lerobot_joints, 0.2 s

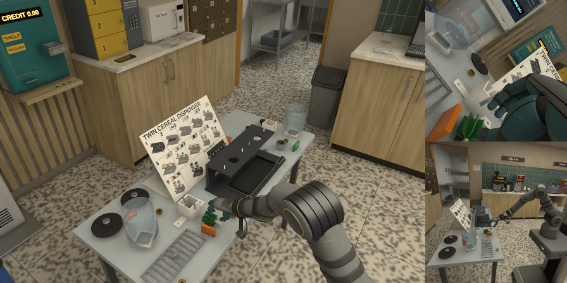R joints 2 31 -29 118 130 37 -146, 539 -172 99, 35 -13 -93, 94 7 34, 26, tips 13 20 104, 18 59 105, 3 58 105. Torso joints 476. Base. Camera 140 391 887, 49 -66 -57, -81 -59 -1
{"j1.pos": 1.8, "j2.pos": 30.7, "j3.pos": -29.1, "j4.pos": 117.6, "j5.pos": 130.1, "j6.pos": 36.6, "j7.pos": -145.8, "grip.pos": 32, "thumb_x.pos": 12.8, "thumb_y.pos": 20.4, "thumb_z.pos": 104.0, "index_x.pos": 18.2, "index_y.pos": 58.9, "index_z.pos": 105.4, "middle_x.pos": 3.0, "middle_y.pos": 58.3, "middle_z.pos": 105.2, "t1.pos": 475.8, "forward.pos": 0.0, "left.pos": 0.0, "turn_left.pos": 0.0}

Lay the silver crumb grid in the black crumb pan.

{"j1.pos": 1.9, "j2.pos": 30.7, "j3.pos": -29.1, "j4.pos": 117.5, "j5.pos": 130.0, "j6.pos": 36.6, "j7.pos": -145.7, "grip.pos": 32, "thumb_x.pos": 13.0, "thumb_y.pos": 20.1, "thumb_z.pos": 104.0, "index_x.pos": 18.1, "index_y.pos": 59.0, "index_z.pos": 105.4, "middle_x.pos": 3.1, "middle_y.pos": 58.4, "middle_z.pos": 105.2, "t1.pos": 475.8, "forward.pos": 7.9, "left.pos": 57.3, "turn_left.pos": 0.0}
